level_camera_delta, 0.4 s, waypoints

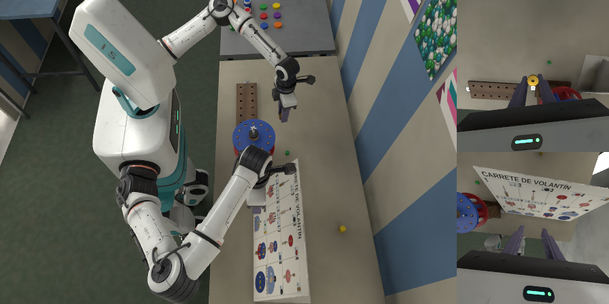R 8 910 339, 0 100 0, -4 0 -100, 48. L 127 1047 743, 1 100 0, 19 0 -98, 28. Base. Camera 1226, -7 87 49, 100 8 0

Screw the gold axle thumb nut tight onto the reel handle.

R500500500 L446413450500450501489 B500500500
